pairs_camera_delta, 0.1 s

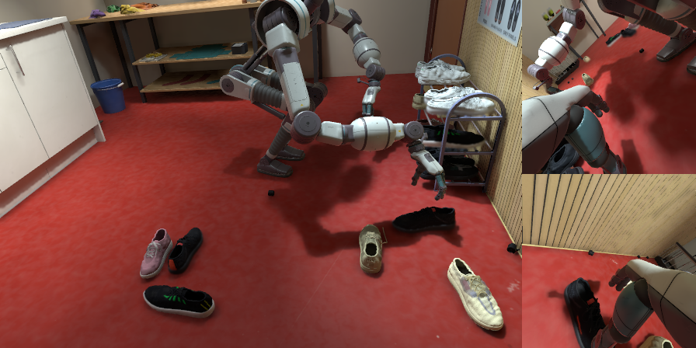R 707 62 1547, 2 88 48, 50 40 -77, 108, tips 21 -6 153, 30 122 155, 5 122 154. L 625 -327 2092, 20 86 46, 45 -50 74, 108, tips 21 7 153, 30 -123 154, 6 -122 155. Base. Camera 1109, -11 -85 -51

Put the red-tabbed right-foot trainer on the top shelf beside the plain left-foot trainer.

R: position x=+5 y=+9 z=-6 rotation rx=+0.6 ry=+8.0 rz=+5.1 grip=-1 middle middle_x=+0 middle_y=+0 middle_z=+0 | L: position x=+0 y=+0 z=+0 grip=-1 middle middle_x=+0 middle_y=+0 middle_z=+0 | base forward=+0 left=+0 turn_left=+0.0
